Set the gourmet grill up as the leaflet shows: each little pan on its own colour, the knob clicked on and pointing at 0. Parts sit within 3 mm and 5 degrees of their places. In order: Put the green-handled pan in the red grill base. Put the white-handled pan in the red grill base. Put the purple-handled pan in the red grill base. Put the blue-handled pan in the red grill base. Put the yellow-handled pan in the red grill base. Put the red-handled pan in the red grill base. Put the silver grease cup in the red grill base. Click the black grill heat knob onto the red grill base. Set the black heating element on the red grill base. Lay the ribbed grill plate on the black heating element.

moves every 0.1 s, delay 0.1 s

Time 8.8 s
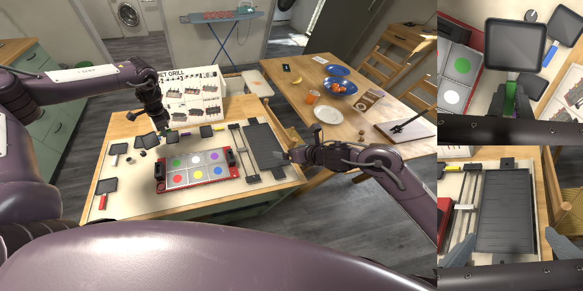C555 R570631335480577561595500530110e620589228 L435634359495600498447499585015e398542303 E507555

hold
hold
hold
hold
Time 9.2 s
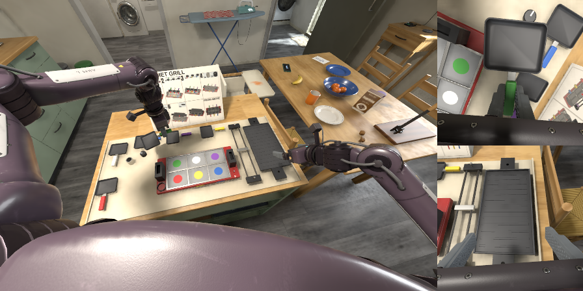C555 R570631335481577561595500530110e620589227 L435635359495600497447500585015e398542303 E507555

E506498
E527492
E558483
E586474
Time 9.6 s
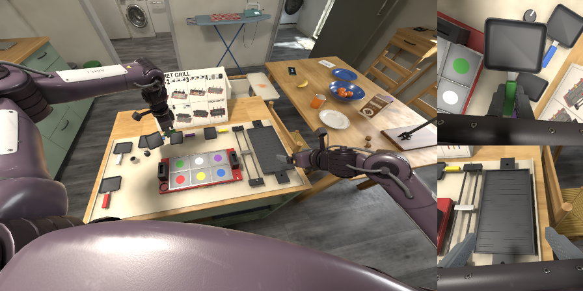C554 R577632330484577562597500524110e620589219 L443635362495600498452500588015e403543309 E511554

E597471
E587474
E557483
hold
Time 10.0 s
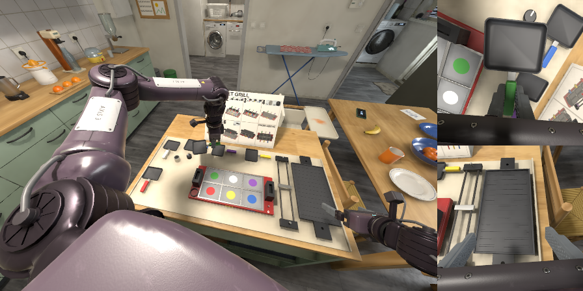C548 R608634292509577563599500486110e606591173 L496637372495600500489500599015e439545338 E533547

hold
hold
hold
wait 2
L500498494500489500500e504496500
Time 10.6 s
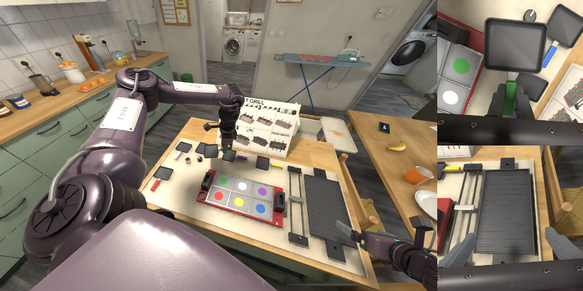C547 R611634285513577563598500480110e602592166 L505637372495600500495500600015e446545341 E537546

L502498490500476500500e504490499
L503497486500467499500e502492499
L503497484500460499500e499501500
L503499484500457500500e497502500
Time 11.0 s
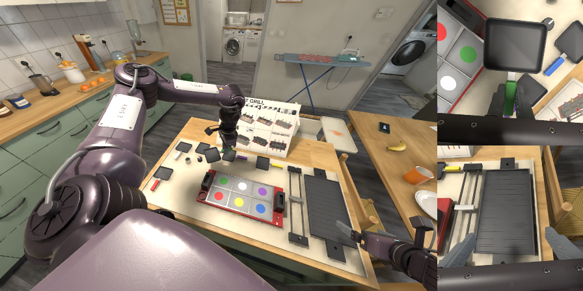C547 R611634285513577563598500480110e602592166 L506637368496600498464500593015e446542341 E537546

L503501485500457499500e500500500
L503503487500457499500e498502500
L502507488500460500500e498507501
L502520488500475500500e501512502
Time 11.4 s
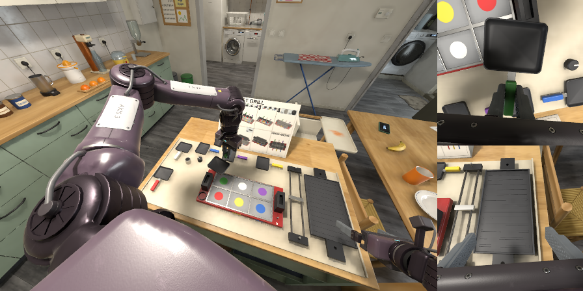C546 R612634285513577563598500480110e602592166 L508638362498600497414500551015e444543341 E537546

L502532489500490500500
L500534493
L500527498
L499515499
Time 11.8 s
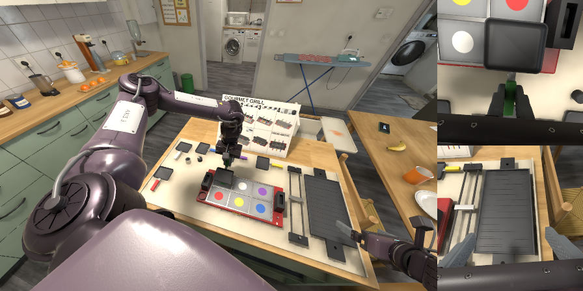C546 R612634285513577563598500480110e602592166 L509650358499600496405500530015e445549342 E537546

L499504499
hold
hold
hold
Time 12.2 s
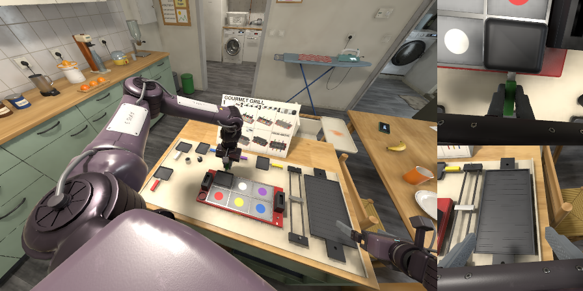C546 R611634285513577563598500480110e602592166 L509654358499600496405500530015e446551342 E537546

hold
hold
L498499500
hold
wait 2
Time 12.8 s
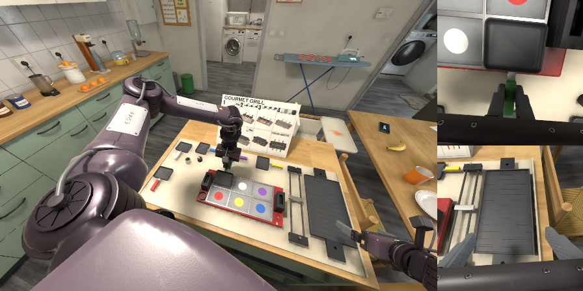C546 R611634285513577563598500480110e602592166 L509654359499600496405500530015e446551342 E537546

L500502499502499499500
L501504498503499498500
L500506498
L499506499
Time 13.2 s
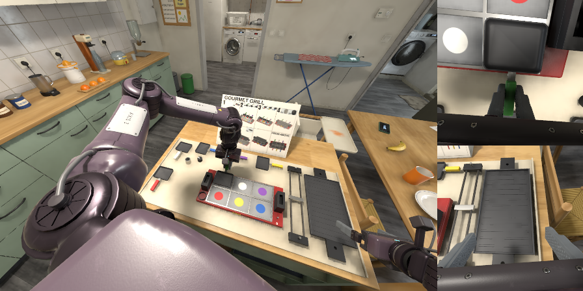C546 R611634285513577563598500480110e602592166 L509655358500600499404501529015e445552342 E537546

L499504499
L499503498499500500500
L499505499496500501500
L500507500494500502500
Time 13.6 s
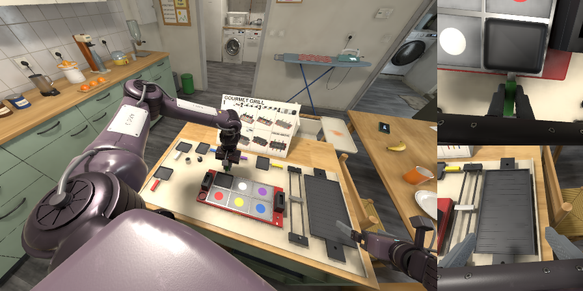C546 R612634285513577563598500480110e602592166 L509657358500600498404501529015e446553342 E537546

L500505500
hold
L499500500501500499500
hold
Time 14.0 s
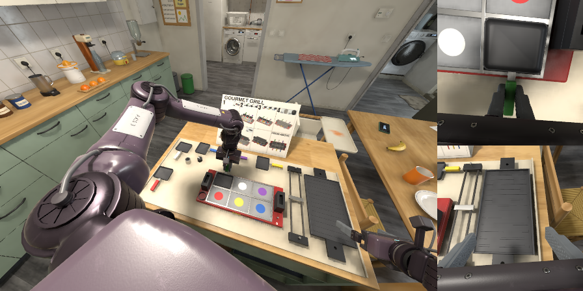C546 R611634285513577563598500480110e602592166 L509659358497600491404500529015e449554342 E537546

hold
L499500499501500499515
hold
L500499499
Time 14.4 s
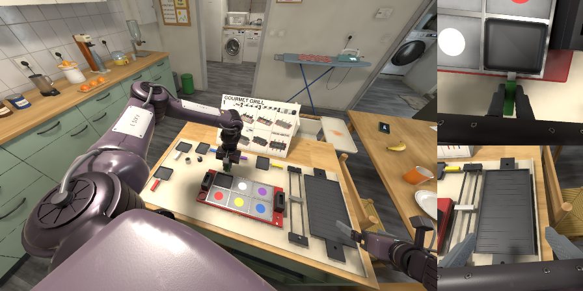C546 R611634285513577563598500480110e602592166 L509659358498600491404501529015e449554342 E537546

hold
L500499499500500500500
hold
hold
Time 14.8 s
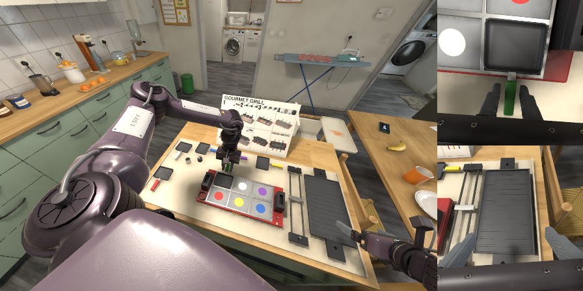C546 R612634285513577563598500480110e602592166 L509659358498600491404500529030e449554342 E537546

L499500499
hold
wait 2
L497487500
L492477502500500500514
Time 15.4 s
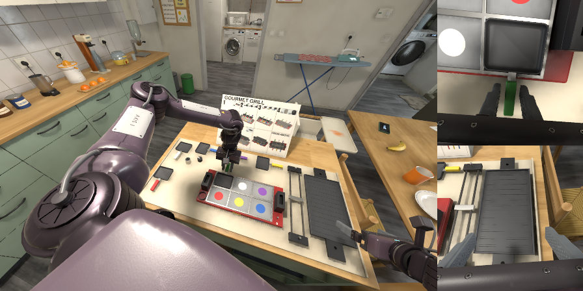C546 R611634285513577563598500480110e602592166 L509658358498600491404500529030e449554342 E537546

L479478508
L465486514500501500500
L457493517
L454498518500501500500
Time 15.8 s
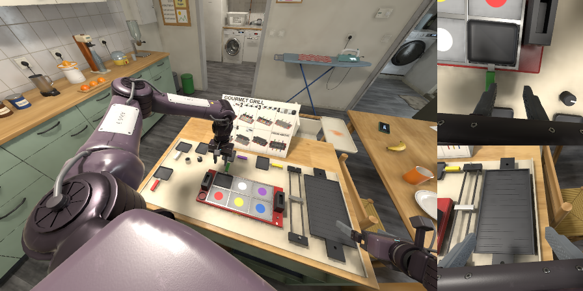C546 R611634285513577563598500480110e602592166 L498650363498600491405501530044e440551341 E537546

L454501519e476498492
L455500519500501500500e479498492
L456499518e480500492
L455500518500501501500
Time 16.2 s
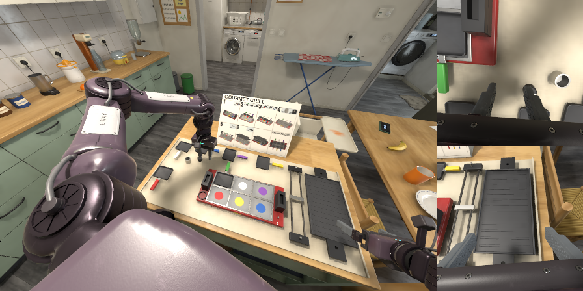C547 R612633285513577563598500480110e602592166 L478649371498600491405501531044e427549336 E537546

L455500518
L455499518500501500500
L455500518500501500500
L456501517500501501500
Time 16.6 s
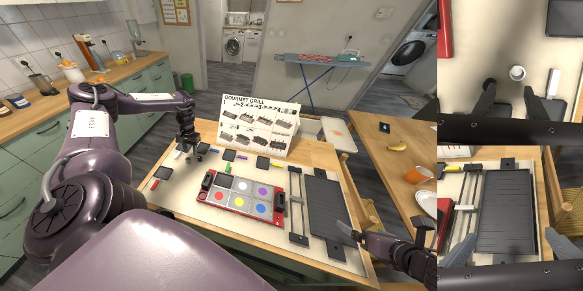C547 R612634285513577563598500480110e602592166 L458650380498600491405501533044e419551333 E537546

L458504516500501501500e500499500
L464509514e502500502
L477515508500501500500e504507504
L489518502e506512503
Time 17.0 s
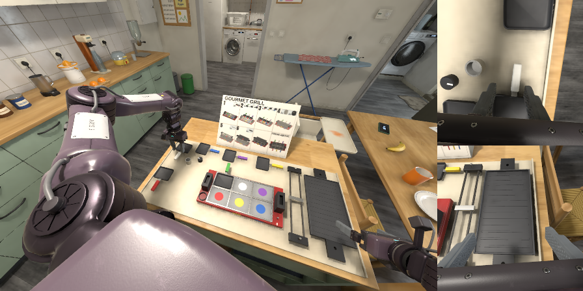C546 R612635285513577563598500479110e602592166 L441655387497599490406501534044e418552332 E537546

L497511500
hold
hold
hold
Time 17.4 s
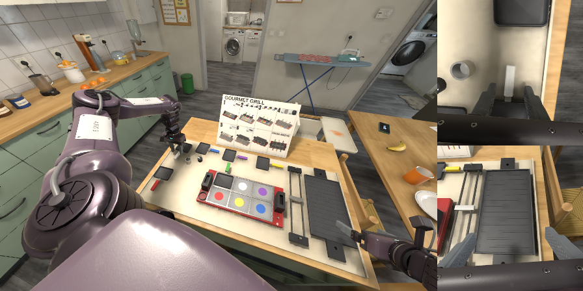C547 R612634285513577563598500480110e602592166 L439658387497599490406501534044e418555332 E537546

hold
hold
L501499498
hold
hold
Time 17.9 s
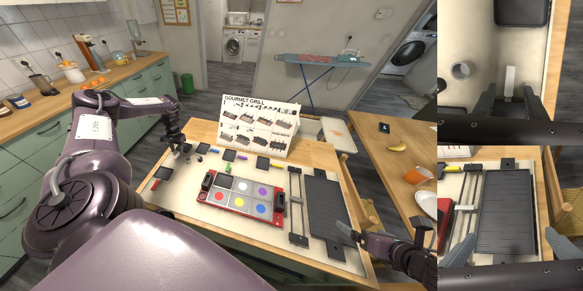C547 R612634285513577563598500480110e602592166 L440658387497599490406501534044e418555332 E537546

hold
L501505499
L501512499500500501460
L500514499500500501460
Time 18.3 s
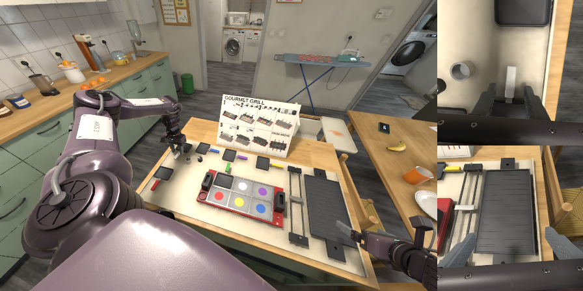C546 R612634285513577563598500480110e602592166 L440660387497599490406501534044e419555332 E537546

L500513498500500500460
L500507498
L500501499501500500463
hold
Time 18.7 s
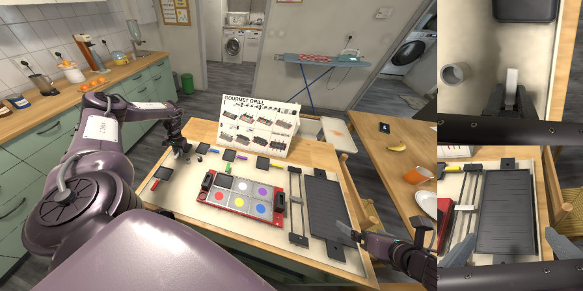C547 R612634285513577563598500480110e602592166 L440665387496599490406500534016e421557333 E537546

hold
hold
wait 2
L500485498
L501472498
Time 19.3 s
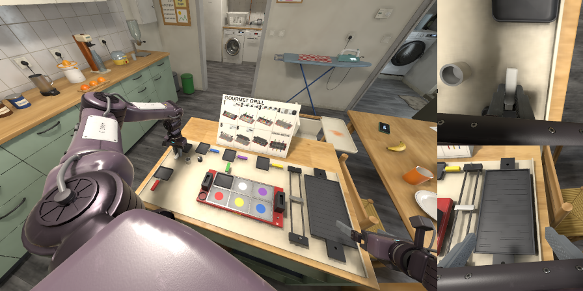C547 R612634285513577563598500480110e602592166 L440664387496599490406500534015e421557333 E537546

L509466495500502500500
L518467491499507500500
L523478489499520501500
L527491488499534501500
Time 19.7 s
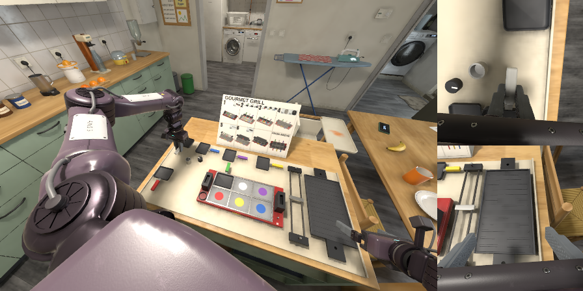C546 R612634285513577563598500480110e603592166 L445651385496599490410500543015e417553331 E537546

L533498486499540501500
L538499484499540500500
L540498483500540500500e519494509
L541498483500540500500e520491509
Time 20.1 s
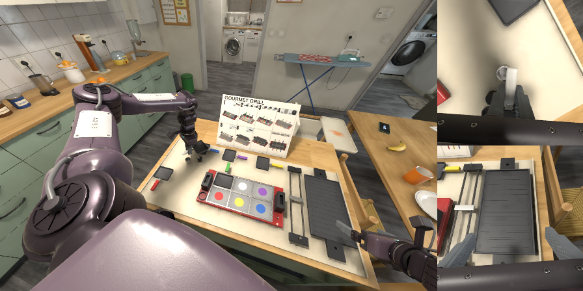C547 R612634285513577563598500480110e602592166 L460650379489599494450500587015e421552333 E537546

L541499483500540500500
L540499483500540501500
L541499484500539500500
L541500484500539500500
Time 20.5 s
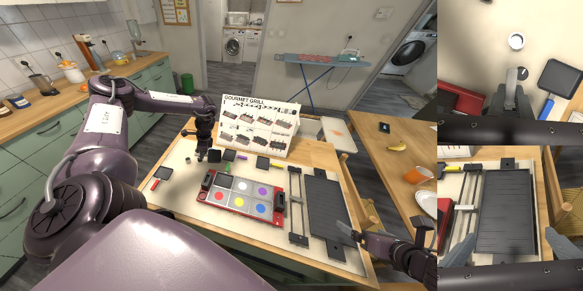C546 R612634285513577563598500480110e602592166 L479649372486599501511500599015e429548337 E537546

L540499484500539500500
L540499484500539500500e529492506
L540499483500540500500
L541499484501539500500
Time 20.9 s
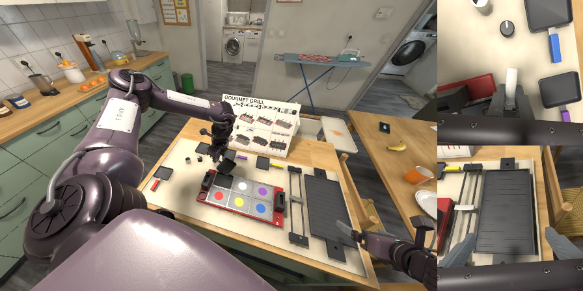C547 R612634285513577563598500480110e602592166 L497649365489599509566501575015e441546340 E537546

L541499484501539500500
L541499484501539500500e527501502
L540499484501538499500e524505502
L538499484501538499500e525500500
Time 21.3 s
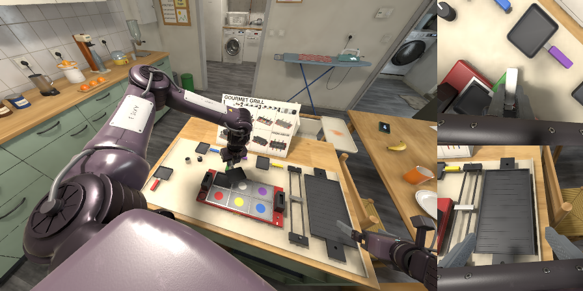C546 R611634285513577563598500480110e602592167 L515649359496599515597500524015e453544342 E537546

L530500487501537499500e520497499
L522502490500533500500
L518506492500519499500
L515511493500506499500
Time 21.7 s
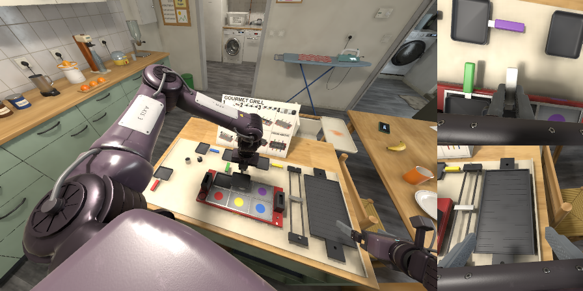C546 R611634285513577563598500480110e602592166 L528651354504599516596500473015e460544342 E537546

L508507496
hold
L499499499
hold
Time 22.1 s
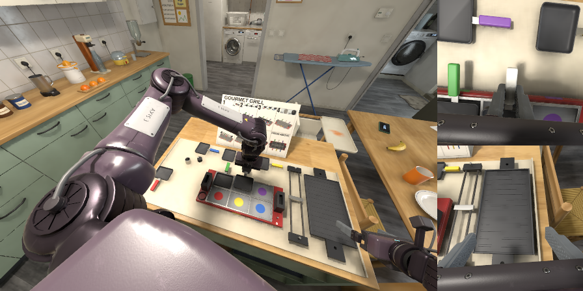C546 R611634285513577563598500480110e602592166 L532653352505599516596500471015e464546341 E537546

hold
hold
L498500501
hold
hold
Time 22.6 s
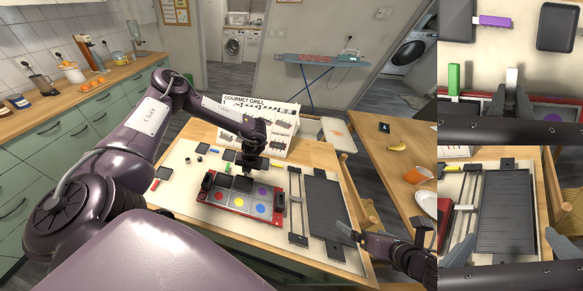C546 R611634285513577563598500480110e602592166 L532654352505599516596500471015e464546342 E537546

L498499500
hold
hold
L498502498500501500500
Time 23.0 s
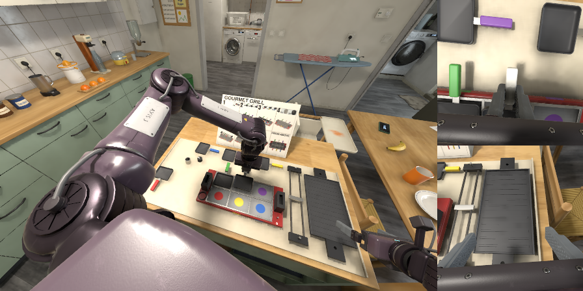C546 R611634285513577563598500480110e602592166 L531654352505599516596500471015e464546342 E537546

L498504498
L498506498
L498506499
L498504499499500501500
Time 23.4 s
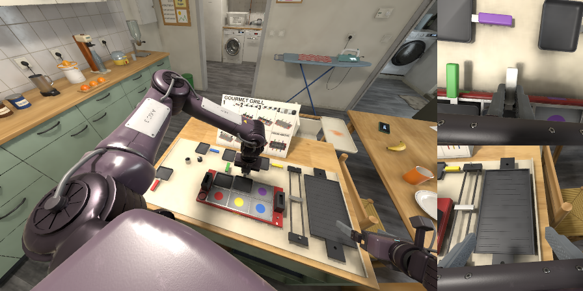C546 R611634285513577563598500480110e602592166 L531656352505599516595500470015e464547342 E537546

L499502498498500501500
L499504498496500501500
L499507499494500502500
hold
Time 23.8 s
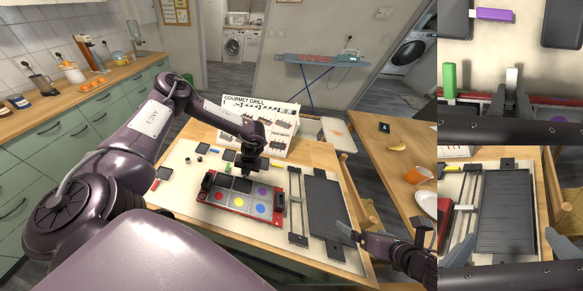C546 R611634285513577563598500480110e602592166 L531658352503599511595500470015e466549342 E537546

L499500500498500500500
hold
hold
L499499499500500500515
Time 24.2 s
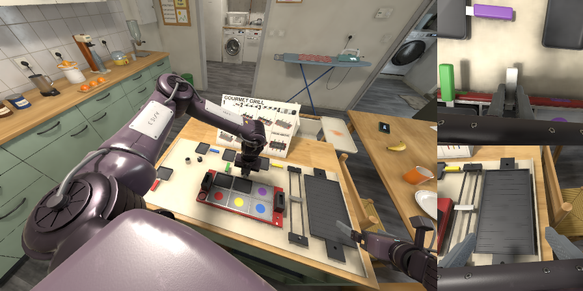C546 R611634285513577563598500480110e602592166 L531659352503600508595500470015e466550342 E537546

hold
hold
hold
hold
hold
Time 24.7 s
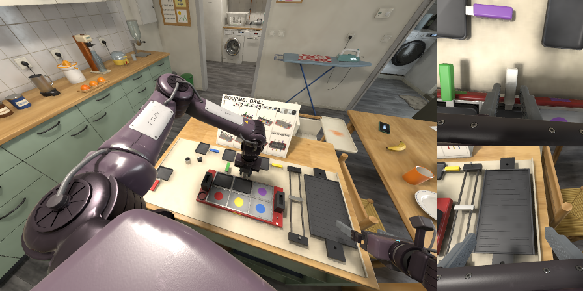C546 R611634285513577563598500480110e602592166 L531659352502600508595500470030e467550342 E537546

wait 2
L498486502
L497474505501502500514
L495475511503511499500
L494483517506522497500
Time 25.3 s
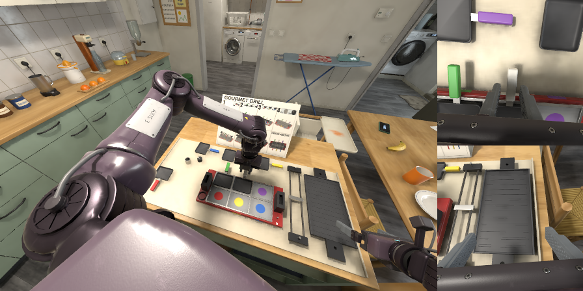C547 R611634285513577563598500480110e602592166 L531653353503600509595500469030e464546341 E537546

L494490521509530494500e474497501
L493496524510534493500e465510502
L493498525509534492500e463511500
L493499525507533490500e462510497
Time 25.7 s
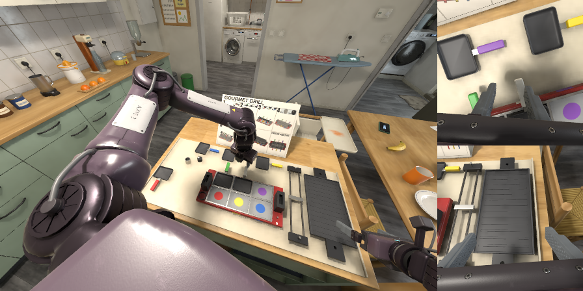C546 R611634285513577563598500480110e602592166 L529649362515597517574500433044e452546342 E537546

L494499523506533490500e466513496
L494498522505532490500e472508495
L494498520504531489500
L494497518502530489500
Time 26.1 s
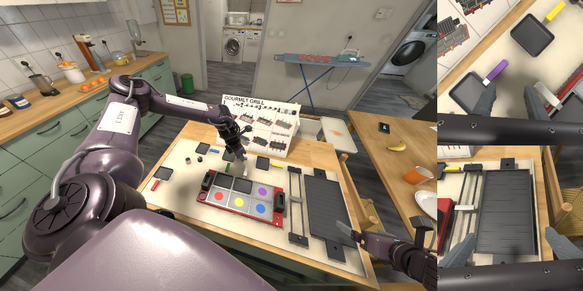C546 R612634285513577563598500480110e602592166 L526648373537592513532500405044e438549340 E537546

L495498515501529490500e498511500
L496501511500528490500e506512503
L497506510499524491500e517508506
L499511510499518493500e523510507
